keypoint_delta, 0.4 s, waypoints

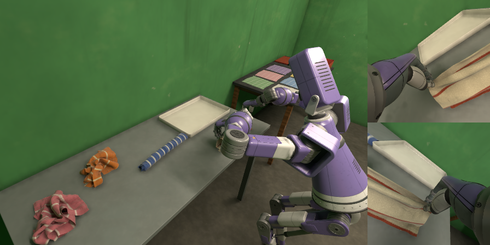R 447 756 1240, -6 100 5, -75 -8 66, 0, tips 14 35 125, 21 49 125, 6 50 126, -13 47 121. L 249 757 1011, -6 100 5, 75 7 -65, 0, tips 17 -38 125, 21 -51 126, 8 -50 127, -13 -47 121. Base. Camera 1702, 3 56 83, 100 -5 0

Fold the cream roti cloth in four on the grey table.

R480524518499501500499500500t505536483i498479490m499489493r500500500 L484525515490499509491497509t503464482i498520491m496512493r500500500 B500500500
